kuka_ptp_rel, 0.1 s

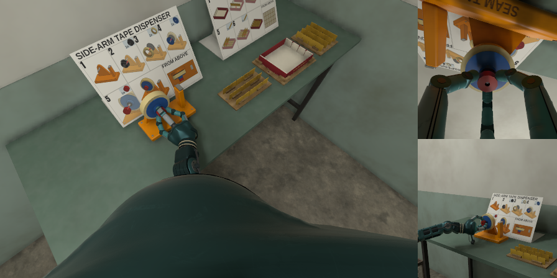R joints -4 -11 110 -35 -22 -44, 546 71 110, 86 50 0, -49 84 25, 31, tips 0 -25 152, 21 12 152, -19 11 153. Torso joints 629. Base. Camera 94 -12 706, 47 -9 -88, -18 -98 0

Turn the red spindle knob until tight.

PTP_REL {A1 0.81, A2 0.42, A3 1.33, A4 8.62, A5 -4.92, A6 -2.37}
GRIP(12.2)
SET_thumb({thumb_x 0.0, thumb_y 7.3, thumb_z -3.1})
SET_index({index_x -9.1, index_y -5.0, index_z -5.2})
SET_middle({middle_x 9.1, middle_y -5.1, middle_z -4.8})
